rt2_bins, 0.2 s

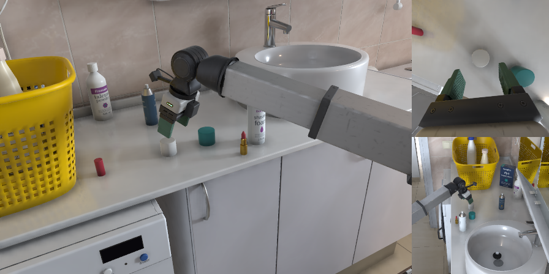R 715 523 94, 32 21 -92, 56 -83 0, 68. Camera -31 768 441, 82 -37 -45, -44 -90 -6

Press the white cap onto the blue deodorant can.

0 130 129 126 128 128 128 71
